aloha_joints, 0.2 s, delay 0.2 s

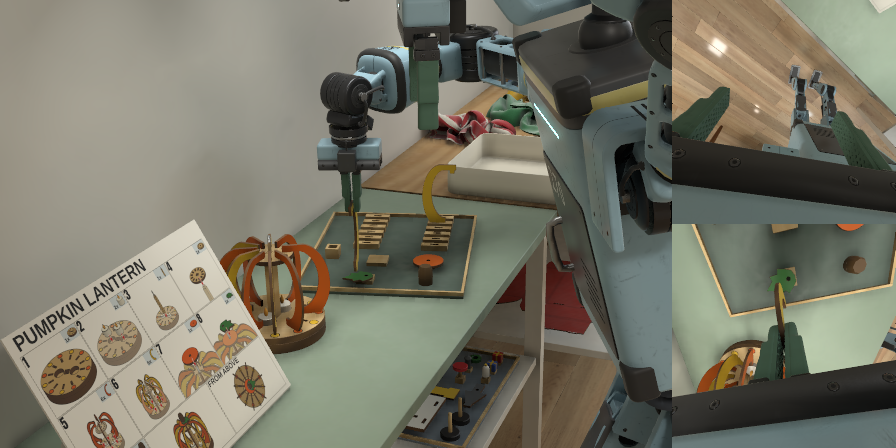R joints 102 73 -92 115 -92 87 -39, 402 -380 173, -1 0 -100, -99 16 1, 5. L joints 6 135 45 104 -38 102 -138, 322 288 531, 0 0 -100, 0 -100 0, 110. Torso joints 487. Base. Camera 407 1362 812, 1 -93 -36, -100 0 -5
[0.106, 2.361, 0.783, 1.811, -0.665, 1.775, -2.412, 1.00, 1.788, 1.273, -1.606, 1.999, -1.608, 1.517, -0.685, 0.04, 0.487, 0.000, 0.000, 0.000]

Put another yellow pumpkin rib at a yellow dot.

[0.109, 2.360, 0.784, 1.810, -0.664, 1.778, -2.412, 1.00, 1.805, 1.012, -1.601, 1.849, -1.595, 1.530, -0.025, 0.00, 0.486, 0.000, 0.000, 0.000]
